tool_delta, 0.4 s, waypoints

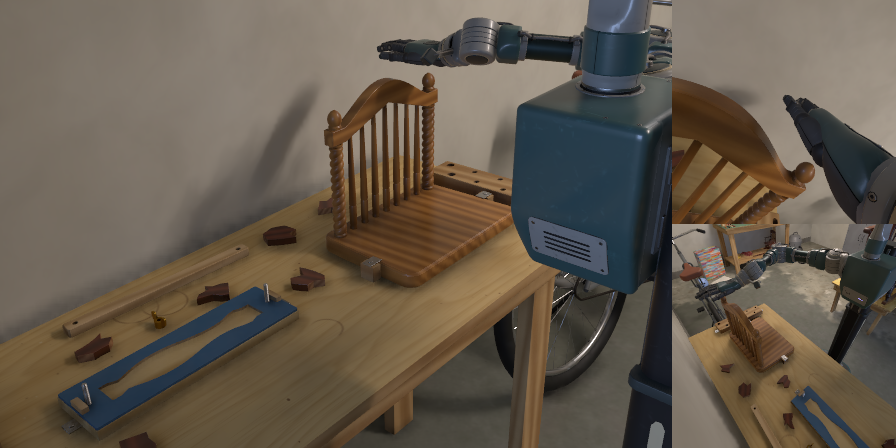R 128 481 1560, -29 87 39, -53 -48 69, 29, tips 56 104 74, 26 143 97, 4 153 102, -17 144 98, -40 123 85. Base. Camera 1558, -2 46 89, 100 5 0

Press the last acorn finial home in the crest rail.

R470485537500500500501t499501500i500500500m500500500r500500501 B500500500
